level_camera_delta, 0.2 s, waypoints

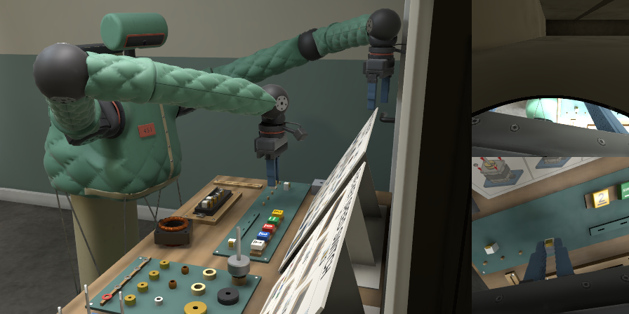R 92 423 1195, 2 100 -3, -40 -2 -92, 14. L 396 244 1342, 0 100 0, -53 0 -85, 110. Camera 491, 0 29 96, 100 1 0

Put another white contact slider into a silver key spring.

R451499501495497499495 L500501499500500500500
